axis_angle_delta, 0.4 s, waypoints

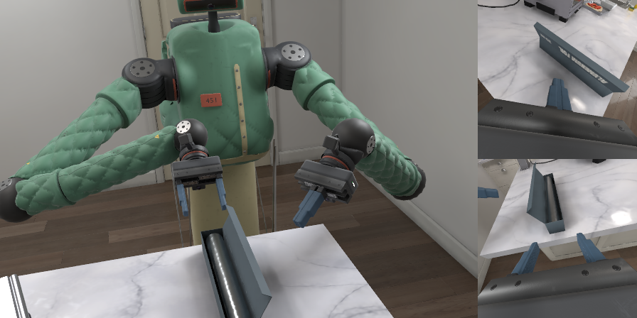R 719 -156 63, 86 0 -51, 0 -100 0, 74. L 911 6 100, 49 -71 -51, -82 -57 0, 0. Camera 1746 -250 583, -91 16 -37, 20 98 -7

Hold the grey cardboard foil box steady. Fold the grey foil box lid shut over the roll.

right position: 2.1 0.3 -1.8; rotation: 0.25 -0.47 0.85 0.1
left position: 1.4 -3.1 -1.2; rotation: -0.21 -0.67 0.72 0.3
